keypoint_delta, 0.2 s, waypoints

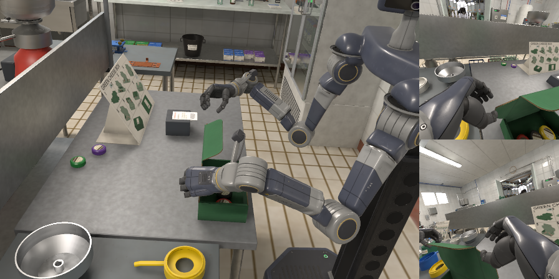R 48 574 1151, -22 42 -88, -89 -45 1, 29, tips 15 25 124, 21 69 125, 4 69 125, -12 69 122, -27 72 109. L 9 614 768, 1 75 66, 100 1 -2, 29, tips 15 -24 124, 21 -69 125, 4 -69 126, -12 -69 122, -27 -71 109. Base. Camera 840, 3 53 85, 100 -6 0

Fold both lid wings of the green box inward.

R488498497516520512503529511t501500500i500500500r500500500 L500500500505500499496500500t500500501i500500500m500500500r500499500l500500500 B500500500
